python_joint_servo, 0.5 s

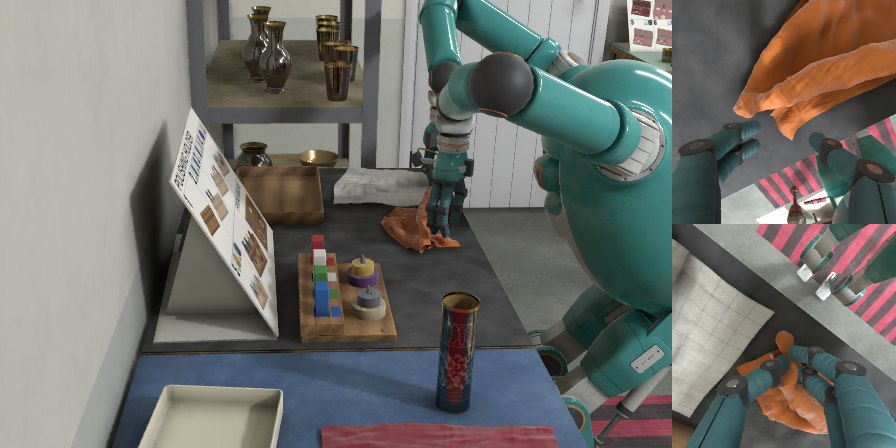R joints 150 51 -106 125 111 -62 -41, 372 -36 58, 1 1 -100, -71 71 0, 0, tips 0 0 144, 12 12 144, -12 9 147. L joints 142 69 -103 135 -76 70 -30, 367 132 51, 0 2 -100, -48 -88 -2, 53, tips 0 36 145, 12 -33 147, -12 -34 147. Torso joints 344. Base. Camera 525 1621 661, 4 -92 -38, -100 -4 1
right.servo_j([2.610, 0.885, -1.848, 2.176, 1.935, -1.090, -0.711])
right.gripper.move(0.000)
right.move_thumb(0.000, 0.000, 0.144)
right.move_index(0.012, 0.012, 0.144)
right.move_middle(-0.012, 0.009, 0.147)
left.servo_j([2.483, 1.207, -1.798, 2.355, -1.322, 1.225, -0.522])
left.gripper.move(0.053)
left.move_thumb(0.000, 0.036, 0.145)
left.move_index(0.012, -0.033, 0.147)
left.move_middle(-0.012, -0.034, 0.147)
torso.move(0.344)
base.move(0.000, 0.000, 0.000)

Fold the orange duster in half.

right.servo_j([2.611, 0.886, -1.848, 2.176, 1.936, -1.090, -0.711])
right.move_thumb(0.000, 0.023, 0.129)
right.move_index(0.012, 0.000, 0.139)
right.move_middle(-0.012, -0.015, 0.136)
left.servo_j([2.477, 1.148, -1.842, 2.340, -1.359, 1.172, -0.185])
left.gripper.move(0.052)
left.move_thumb(0.000, 0.035, 0.145)
left.move_middle(-0.012, -0.034, 0.146)
